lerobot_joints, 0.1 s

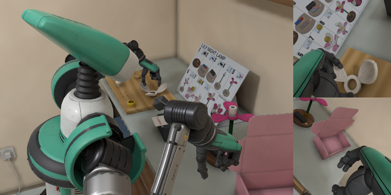R joints 146 110 -85 141 109 -98 19, 278 -319 1135, -1 0 -100, 96 30 -1, 37, tips 15 21 124, 24 73 126, 6 73 126, -10 40 66, -21 39 60. L joints 91 87 -94 60 129 -63 -68, 452 625 897, 0 1 -100, -87 49 1, 38, tips 15 -10 124, 15 -83 125, 6 -43 74, -10 -41 66, -22 -39 59. Torso joints 233. Base. Camera -39 -837 1649, 26 84 -47, 95 -32 -4
{"right_j1.pos": 145.8, "right_j2.pos": 110.0, "right_j3.pos": -85.3, "right_j4.pos": 140.6, "right_j5.pos": 108.8, "right_j6.pos": -98.3, "right_j7.pos": 19.3, "right_grip.pos": 39, "right_thumb_x.pos": 15.1, "right_thumb_y.pos": 20.5, "right_thumb_z.pos": 124.4, "right_index_x.pos": 23.8, "right_index_y.pos": 72.7, "right_index_z.pos": 125.5, "right_middle_x.pos": 6.2, "right_middle_y.pos": 72.5, "right_middle_z.pos": 125.5, "right_ring_x.pos": -9.7, "right_ring_y.pos": 40.1, "right_ring_z.pos": 65.7, "right_little_x.pos": -21.5, "right_little_y.pos": 39.3, "right_little_z.pos": 59.5, "left_j1.pos": 91.4, "left_j2.pos": 86.8, "left_j3.pos": -94.0, "left_j4.pos": 59.7, "left_j5.pos": 128.8, "left_j6.pos": -62.7, "left_j7.pos": -67.7, "left_grip.pos": 40, "left_thumb_x.pos": 15.0, "left_thumb_y.pos": -9.9, "left_thumb_z.pos": 124.3, "left_index_x.pos": 15.3, "left_index_y.pos": -83.3, "left_index_z.pos": 125.5, "left_middle_x.pos": 5.8, "left_middle_y.pos": -43.2, "left_middle_z.pos": 74.3, "left_ring_x.pos": -10.0, "left_ring_y.pos": -40.5, "left_ring_z.pos": 65.8, "left_little_x.pos": -21.6, "left_little_y.pos": -38.8, "left_little_z.pos": 59.5, "t1.pos": 232.7, "forward.pos": 0.0, "left.pos": 0.0, "turn_left.pos": 0.0}

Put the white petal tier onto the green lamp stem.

{"right_j1.pos": 145.8, "right_j2.pos": 109.9, "right_j3.pos": -85.3, "right_j4.pos": 140.6, "right_j5.pos": 108.8, "right_j6.pos": -98.3, "right_j7.pos": 19.3, "right_grip.pos": 39, "right_thumb_x.pos": 14.8, "right_thumb_y.pos": 20.3, "right_thumb_z.pos": 124.6, "right_index_x.pos": 24.4, "right_index_y.pos": 72.0, "right_index_z.pos": 125.7, "right_middle_x.pos": 6.2, "right_middle_y.pos": 72.5, "right_middle_z.pos": 125.5, "right_ring_x.pos": -9.7, "right_ring_y.pos": 40.0, "right_ring_z.pos": 65.7, "right_little_x.pos": -21.3, "right_little_y.pos": 39.3, "right_little_z.pos": 59.6, "left_j1.pos": 88.7, "left_j2.pos": 84.3, "left_j3.pos": -94.9, "left_j4.pos": 55.8, "left_j5.pos": 132.3, "left_j6.pos": -61.7, "left_j7.pos": -71.6, "left_grip.pos": 40, "left_thumb_x.pos": 15.0, "left_thumb_y.pos": -9.4, "left_thumb_z.pos": 124.3, "left_index_x.pos": 15.4, "left_index_y.pos": -83.3, "left_index_z.pos": 125.6, "left_middle_x.pos": 5.8, "left_middle_y.pos": -43.2, "left_middle_z.pos": 74.9, "left_ring_x.pos": -10.1, "left_ring_y.pos": -40.6, "left_ring_z.pos": 65.5, "left_little_x.pos": -21.2, "left_little_y.pos": -39.3, "left_little_z.pos": 59.1, "t1.pos": 232.7, "forward.pos": 0.0, "left.pos": -0.1, "turn_left.pos": 0.0}
